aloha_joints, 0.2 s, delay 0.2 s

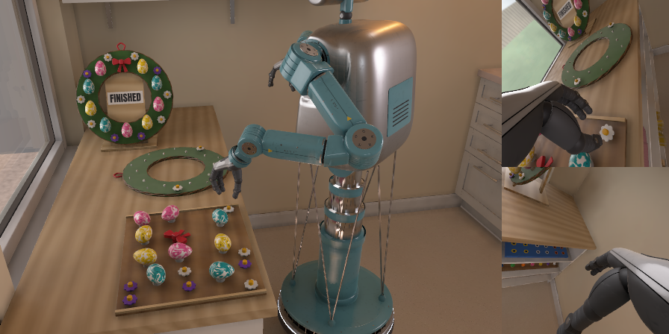R joints 29 17 -14 133 13 -115 24, 442 -203 202, 0 0 -100, 100 0 0, 96, tips 15 -12 123, 21 106 124, 4 106 125. L joints -55 11 55 137 65 -59 -25, 161 446 77, 0 0 -100, -100 -6 0, 38, tips 15 -20 124, 24 -73 126, 7 -73 125. Torso joints 333. Base. Camera -621 1267 719, 58 -69 -44, -77 -64 -1
[-0.955, 0.186, 0.954, 2.388, 1.128, -1.026, -0.431, 0.40, 0.015, -0.020, 0.124, 0.024, -0.073, 0.126, 0.007, -0.073, 0.125, 0.514, 0.288, -0.252, 2.329, 0.233, -2.009, 0.420, 1.00, 0.015, -0.012, 0.123, 0.021, 0.106, 0.124, 0.004, 0.106, 0.125, 0.333, 0.000, 0.000, 0.000]

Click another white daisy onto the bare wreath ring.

[-0.951, 0.177, 0.934, 2.375, 1.118, -1.005, -0.449, 0.37, 0.015, -0.022, 0.124, 0.024, -0.071, 0.126, 0.007, -0.071, 0.126, 0.514, 0.289, -0.252, 2.329, 0.233, -2.010, 0.420, 1.00, 0.015, -0.012, 0.123, 0.021, 0.106, 0.124, 0.004, 0.106, 0.125, 0.333, 0.000, 0.000, 0.000]
